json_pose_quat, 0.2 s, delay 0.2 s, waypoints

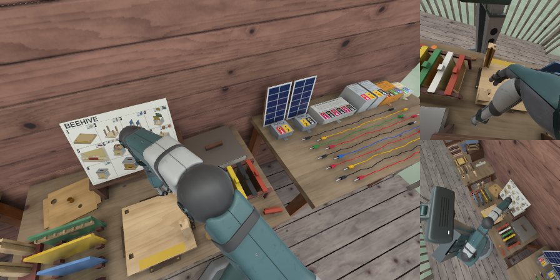R 142 551 205, 48 0 -88, -69 -62 -38, 90, tips 15 -6 125, 21 99 126, 4 99 126. Base. Head 40 53. Camera -3 221 873, 47 39 -80, 64 -77 0
{"arm": {"position": [0.142, 0.551, 0.205], "rotation": [0.108, -0.871, 0.424, -0.223], "gripper": 0.090, "thumb": [0.015, -0.006, 0.125], "index": [0.021, 0.099, 0.126], "middle": [0.004, 0.099, 0.126]}, "base": [0.000, 0.000, 0.000], "head": [0.694, 0.919]}

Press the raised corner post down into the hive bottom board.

{"arm": {"position": [0.143, 0.553, 0.209], "rotation": [0.209, -0.648, 0.692, -0.238]}, "head": [0.692, 0.919]}
